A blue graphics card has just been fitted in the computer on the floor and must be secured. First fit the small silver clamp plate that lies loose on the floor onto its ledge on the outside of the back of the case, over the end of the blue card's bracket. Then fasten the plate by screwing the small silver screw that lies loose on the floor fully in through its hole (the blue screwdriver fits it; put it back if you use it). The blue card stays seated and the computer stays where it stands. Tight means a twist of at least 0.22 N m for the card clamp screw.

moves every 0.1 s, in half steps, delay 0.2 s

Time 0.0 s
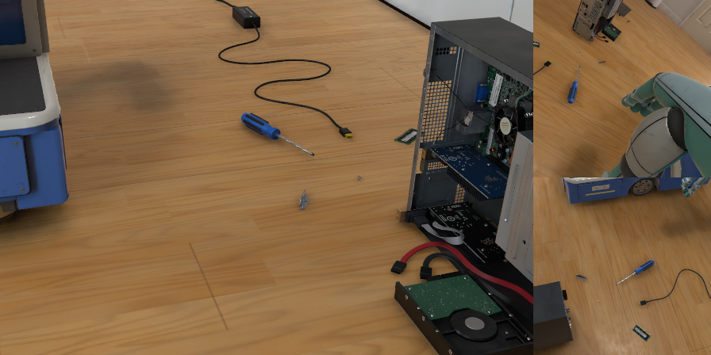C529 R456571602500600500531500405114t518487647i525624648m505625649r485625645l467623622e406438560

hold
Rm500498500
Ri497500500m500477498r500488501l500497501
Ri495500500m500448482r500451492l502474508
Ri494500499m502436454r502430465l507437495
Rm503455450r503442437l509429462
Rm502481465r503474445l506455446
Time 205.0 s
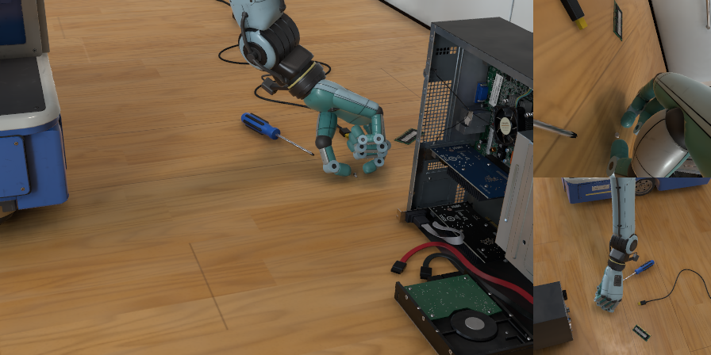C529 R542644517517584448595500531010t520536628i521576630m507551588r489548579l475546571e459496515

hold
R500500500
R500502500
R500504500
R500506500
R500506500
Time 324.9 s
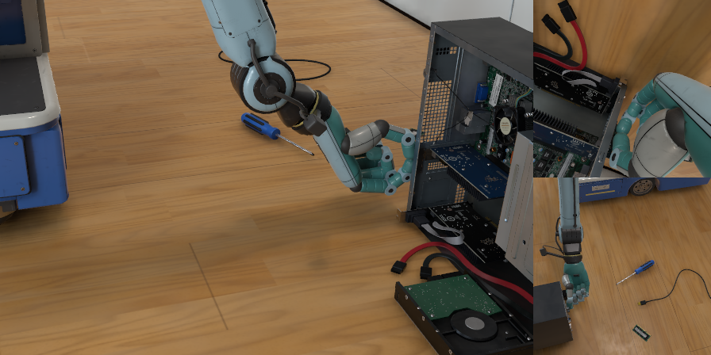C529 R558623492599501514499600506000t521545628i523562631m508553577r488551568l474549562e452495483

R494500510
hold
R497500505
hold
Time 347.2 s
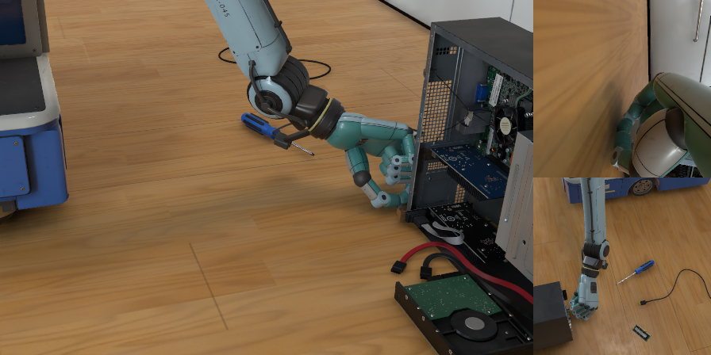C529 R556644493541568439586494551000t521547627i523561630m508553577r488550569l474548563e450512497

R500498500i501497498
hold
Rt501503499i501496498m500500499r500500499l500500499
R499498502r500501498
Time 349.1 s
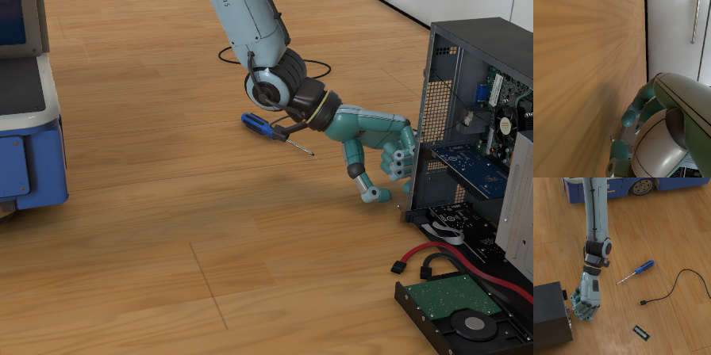C529 R555641494541567438586495551013t521534628i520578630m507552588r488548578l474546570e452508498

R498510480481492505500
R499514483486494503500
hold
R501506494
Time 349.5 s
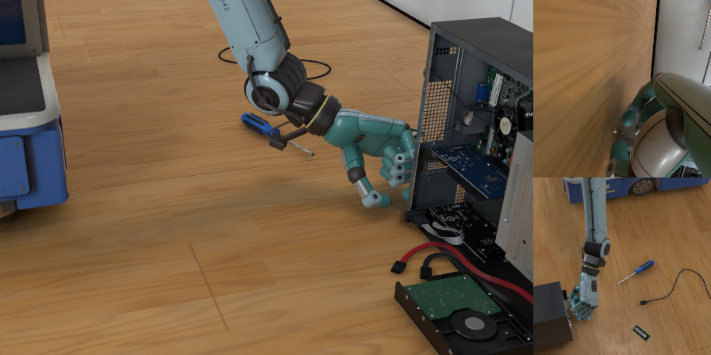C529 R555642490542561433583503555013t521534628i520578630m507552588r488548578l474546570e452510497

hold
hold
hold
hold
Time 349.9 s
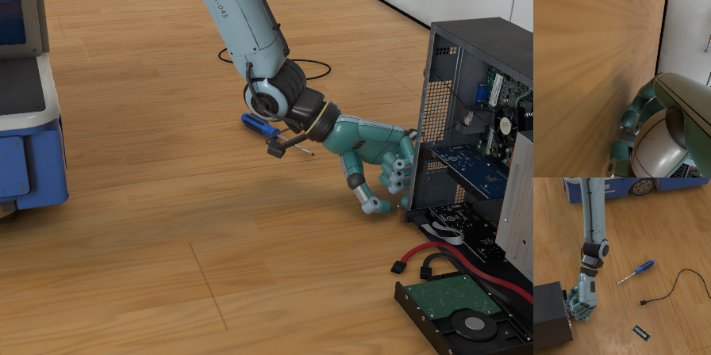C529 R555644489542560432583505556013t521534628i520578630m507552588r488548578l474546570e451511497

hold
R496500500
R492500498
R490500496
R489500495
R487500494
R487500494
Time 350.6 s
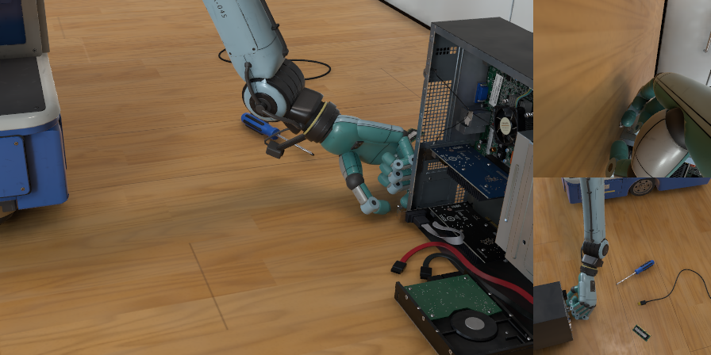C529 R554644489542560432583505556013t521534628i520578630m507552588r488548578l474546570e451511496

R490500494
R491500492
R491500492
R493500493
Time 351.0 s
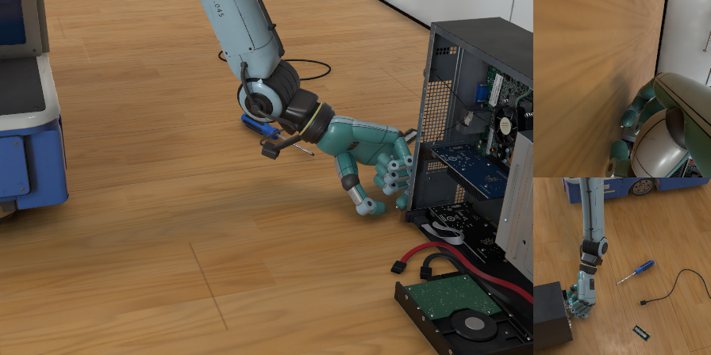C529 R552644488542560432583505556013t521534628i520578630m507552588r488548578l474546570e452510496

hold
R497500498
hold
hold
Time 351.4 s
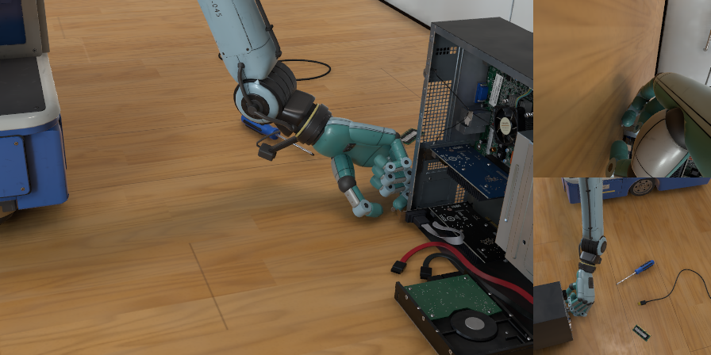C529 R551644487542560432583505556013t521534628i520578630m507552588r488548578l474546570e452509496

hold
hold
R498500499
R494500499
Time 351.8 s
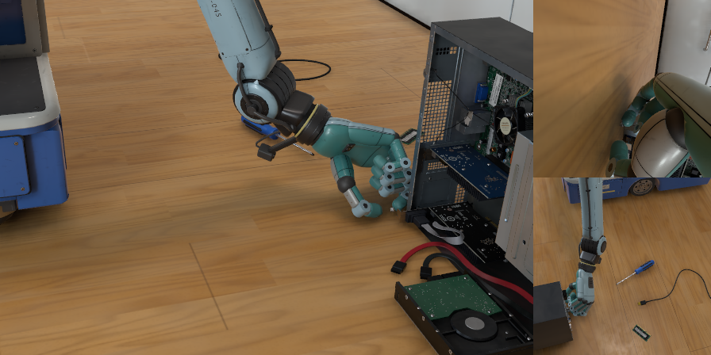C529 R551644487542560432583505556013t521534628i520578630m507552588r488548578l474546570e452509496

R488500497
R483498494500502500500
R481498493500504500500
R478500494500506500500
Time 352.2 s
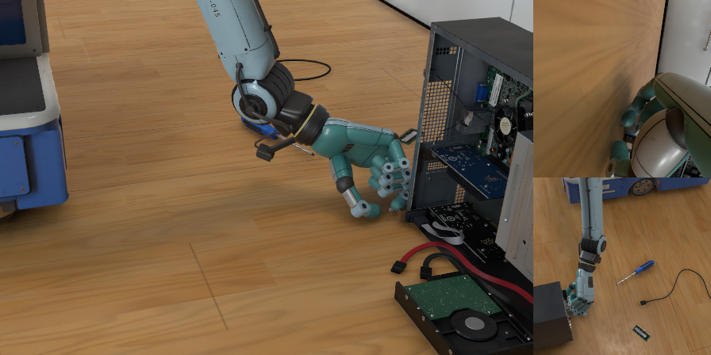C529 R550644487542560432583505556013t521534628i520578630m507552588r488548578l474546570e452508496

R478500494500508500500
R480498495500510500500
R480498495499512502500
R483500497
